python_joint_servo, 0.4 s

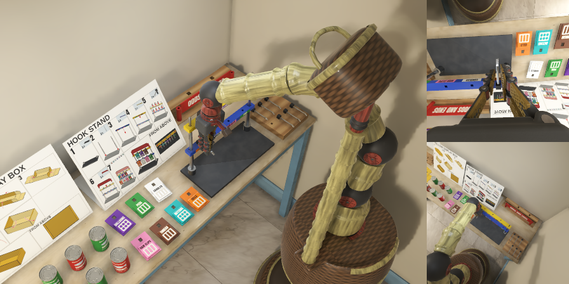R joints -34 -4 27 99 -2 53 24, 454 280 179, 8 2 -100, -21 98 0, 14. Torso joints 59. Base. Camera -422 840 1481, 52 -35 -78, -54 -84 1
arm.servo_j([-0.599, -0.072, 0.479, 1.725, -0.037, 0.929, 0.412])
arm.gripper.move(0.014)
torso.move(0.059)
base.move(0.000, 0.000, 0.000)

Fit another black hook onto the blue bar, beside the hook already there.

arm.servo_j([-0.580, -0.151, 0.466, 1.780, -0.034, 0.965, 0.391])
